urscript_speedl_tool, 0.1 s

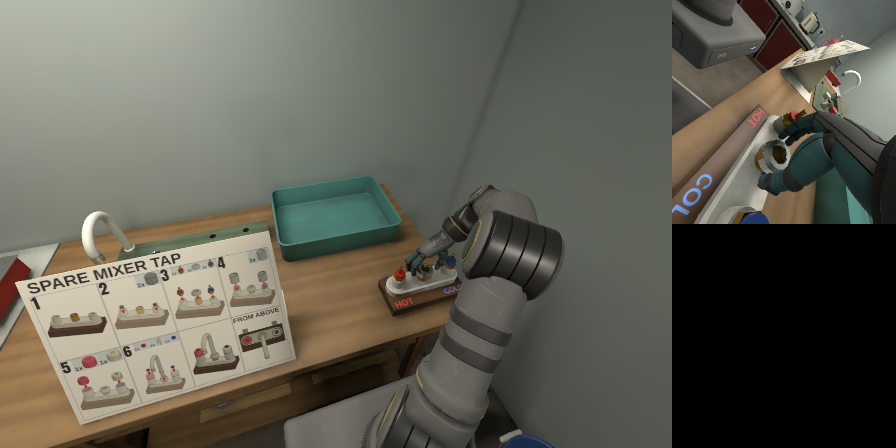R 227 570 448, 0 100 2, -98 0 -20, 53, tips 13 6 104, 20 72 105, 5 73 105. Base. Camera 656, 0 68 73, 100 0 0

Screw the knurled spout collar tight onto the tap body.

speedl(in_tool([0.000, 0.000, 0.000, 0.00, 0.00, 0.00]), a=5)
rq_move(86)
set_thumb([0.000, 0.000, 0.000])
set_index([0.000, 0.000, 0.000])
set_middle([0.000, 0.000, 0.000])
set_base([0.000, 0.000, 0.00])
